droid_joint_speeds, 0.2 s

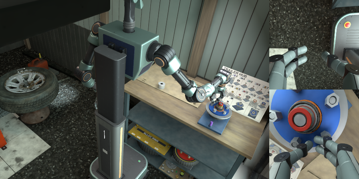R joints 18 37 76 35 -97 -145, 490 -496 982, 0 0 -100, -73 68 0, 3, tips 0 -11 145, 12 8 145, -12 10 146. L joints -32 8 72 0 -41 89, 104 330 659, -2 12 -99, -8 -99 -12, 30, tips 0 24 145, 12 -23 147, -12 -23 147. Torso joints 886. Base. Camera -889 -731 2028, 64 45 -62, 61 -79 6

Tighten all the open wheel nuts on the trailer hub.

[-0.01, 0.00, 0.00, 0.00, 0.01, 0.00, 0.92, 0.000, 0.000, 0.000, 0.000, 0.010, 0.003, 0.000, 0.000, 0.000, 0.00, 0.00, 0.00, 0.00, -0.01, 0.00, 0.76, 0.000, 0.000, 0.000, 0.000, 0.000, 0.000, 0.000, 0.000, 0.000, 0.000, 0.000, 0.000, 0.00]
